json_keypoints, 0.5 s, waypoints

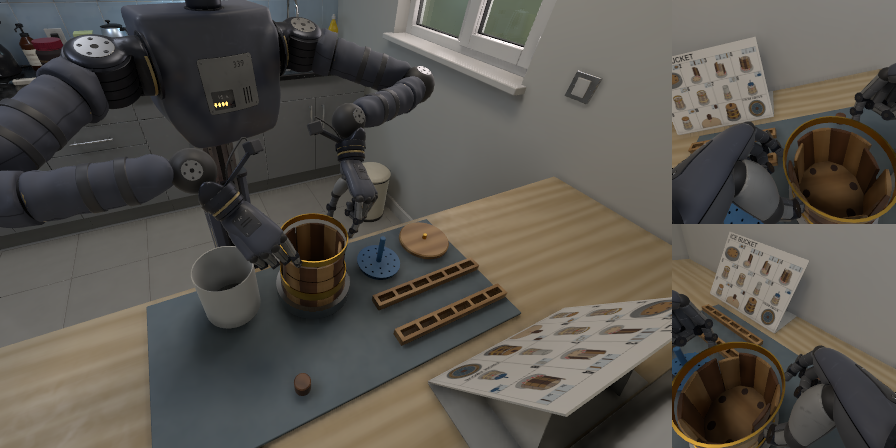R 467 -87 1072, -2 41 -91, 100 6 0, 38, tips 14 10 124, 15 83 125, 6 44 74, -10 40 66, -21 39 59. L 463 56 1070, -1 -42 -91, -100 2 0, 37, tips 14 -11 125, 15 -83 126, 6 -43 75, -10 -40 66, -21 -39 59. Base. Camera 843 -290 1530, -56 49 -67, 63 78 5
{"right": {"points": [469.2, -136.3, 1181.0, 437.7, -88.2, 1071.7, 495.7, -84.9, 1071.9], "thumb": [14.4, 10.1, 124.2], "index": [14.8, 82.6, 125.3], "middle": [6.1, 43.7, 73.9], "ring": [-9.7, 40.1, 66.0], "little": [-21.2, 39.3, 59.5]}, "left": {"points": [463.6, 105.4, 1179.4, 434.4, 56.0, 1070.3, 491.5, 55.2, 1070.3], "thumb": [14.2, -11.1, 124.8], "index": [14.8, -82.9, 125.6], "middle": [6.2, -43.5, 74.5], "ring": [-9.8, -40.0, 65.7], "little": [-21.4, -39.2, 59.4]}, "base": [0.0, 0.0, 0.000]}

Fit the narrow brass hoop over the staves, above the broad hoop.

{"right": {"points": [467.3, -134.2, 1178.0, 443.2, -83.9, 1069.7, 485.2, -81.4, 1069.7], "thumb": [23.5, 16.1, 125.1], "index": [15.6, 77.8, 125.3], "middle": [6.1, 43.7, 74.0], "little": [-20.9, 38.5, 59.4]}, "left": {"points": [461.4, 101.4, 1180.8, 439.5, 52.8, 1071.2, 481.7, 52.1, 1071.2], "thumb": [24.5, -15.1, 123.8], "index": [16.1, -80.4, 125.7], "middle": [6.3, -43.5, 74.6], "ring": [-9.9, -40.2, 65.2], "little": [-21.2, -39.2, 59.5]}}
